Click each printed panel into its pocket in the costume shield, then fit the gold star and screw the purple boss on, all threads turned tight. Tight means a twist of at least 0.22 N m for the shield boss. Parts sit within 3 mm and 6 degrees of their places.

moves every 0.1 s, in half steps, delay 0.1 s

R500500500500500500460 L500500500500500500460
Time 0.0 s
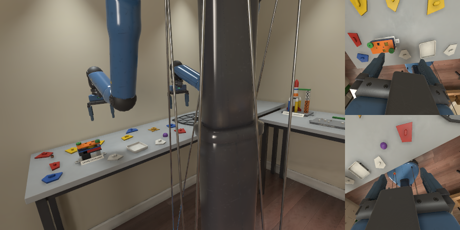C514 R506554522500600500595500531094e553519462 L404554484500600500595500531094e452520425

R494506497500504500460 L493506490500490500460
R485516493500510500460 L480516474500474500460
R475528488500518500500 L464528454500458500460
R465538484500526500460 L451538439500442500463
R458546480500532500464 L443546427500430500500
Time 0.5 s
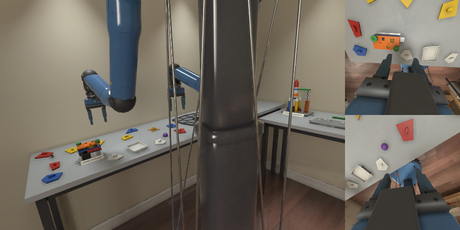C514 R501560519500600500598500518055e552519461 L397560475500600500581500559054e452521421

R455550480500534500500 L436552420500422500500
R455552480500534500500 L434552419501420501500
R454552478501536501500 L434552419500420503500
R454552478501536501500 L434540419499420501500
R454552478499536501500 L433518417500420500500
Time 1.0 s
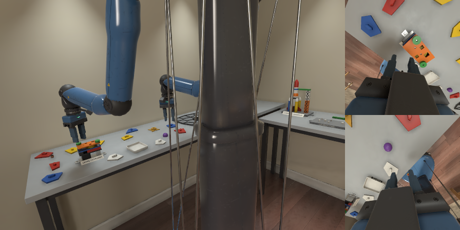C514 R486576513501600500598499481034e547518460 L377574450500600500510500600034e449521414

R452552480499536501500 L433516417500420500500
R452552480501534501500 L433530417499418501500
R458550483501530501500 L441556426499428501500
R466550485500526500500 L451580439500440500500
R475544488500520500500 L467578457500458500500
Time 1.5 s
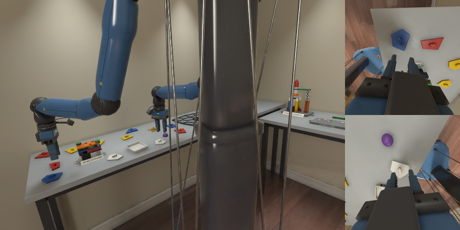C514 R475591508501600500589499453034e538514462 L361589430501600501446500584034e439518411

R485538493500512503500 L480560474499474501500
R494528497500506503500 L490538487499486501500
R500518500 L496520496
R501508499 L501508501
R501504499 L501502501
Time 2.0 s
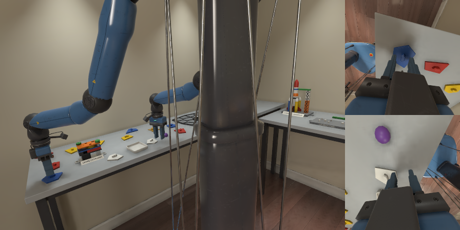C514 R474597507500600500586500450034e535512463 L359597427500600500438500579034e434517411

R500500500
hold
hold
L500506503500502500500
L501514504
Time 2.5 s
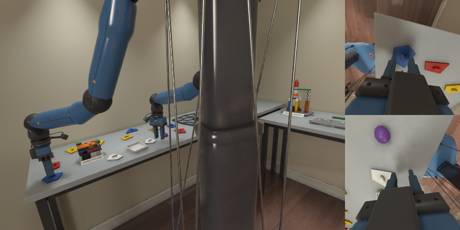C514 R474597507500600500587500450034e535512463 L359597427500600500439500579034e434517411

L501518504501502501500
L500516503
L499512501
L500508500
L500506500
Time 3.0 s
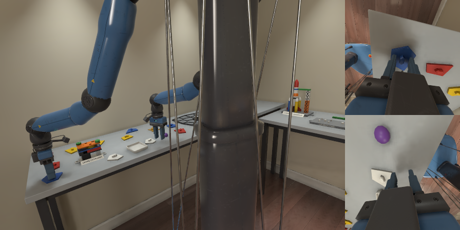C514 R474597507500600500587500450034e535512463 L359602428500600501439499580034e433516411

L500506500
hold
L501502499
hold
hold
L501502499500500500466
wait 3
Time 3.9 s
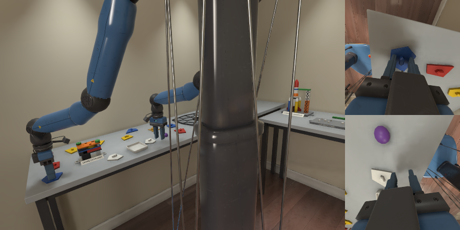C514 R474597507500600500587500450034e535512463 L359602428500600500439499580034e432516411

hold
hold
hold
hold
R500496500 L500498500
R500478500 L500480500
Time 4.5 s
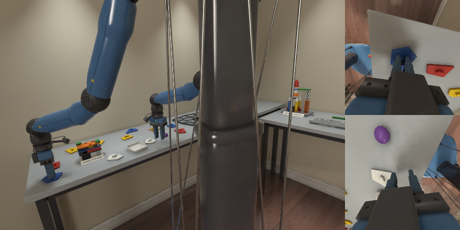C514 R474597507500600500587500450034e536512463 L359602428500600500439500580012e433516411

R499460496 L500460500500502500500
R495450483500504500500 L501440499500508500500
R490442467500510500500 L501428499500514500500
R486432449500516500500 L501418499499520499500
R481426438500520500500 L500412500499526499500
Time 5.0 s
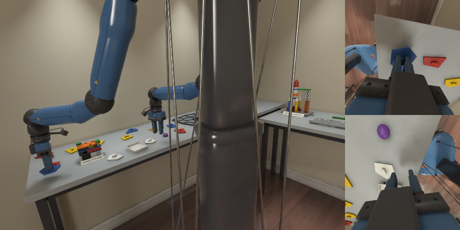C514 R472584502499600500584501445034e539515458 L359588428499600500446499584012e437518410

R477424428499522499500 L500410500500530500500
R477424425499522499500 L500414500500532500500
R481434435499520499500 L500426500499528499500
R485450450499516499500 L500442500499522499500
R488468467500510500500 L500462500500514500500
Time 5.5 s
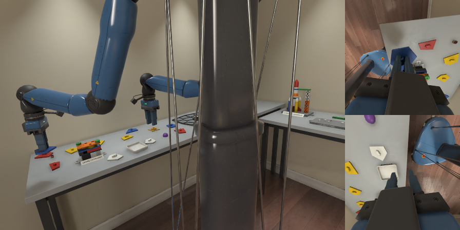C514 R467564484500600500572500430034e539517451 L359565428500600500470500595012e436518411

R493482482500506500500 L500478500500508500500
R497492491 L500490500
hold
hold
hold
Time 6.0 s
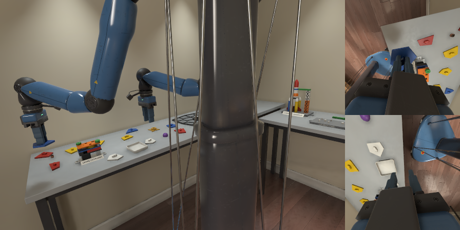C514 R465561480500600500569500427034e538517451 L359561428500600500475500597012e436517411

L500498500 B502499502
B506495506
B513489512
B519484519
L504498507500500500500 B525479524
B529476528
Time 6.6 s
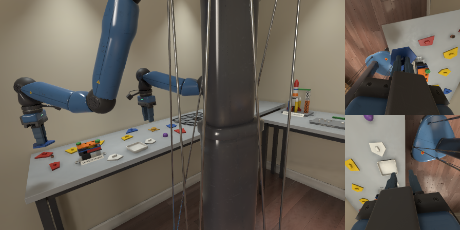C514 R464561484500600501572500431034e539516461 L361561427500600500471500596012e439517415

B533474531
L499500501 B535472534
B536471535
B536472535
B535473534
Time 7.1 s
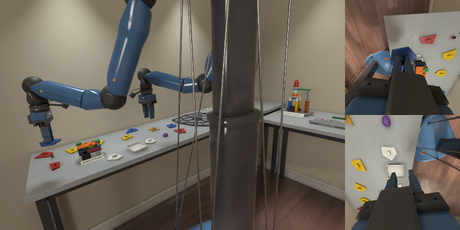C514 R462561499500600500580500440034e539516485 L367561430500600500459500591012e446517427

B532474532
B528477528
B524480523
B519484519
B513489513
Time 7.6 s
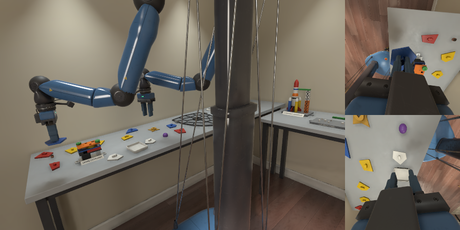C514 R459561512500600500586500449034e537516504 L371561432500600500449500586012e450517437

B506495507
hold
hold
hold
hold
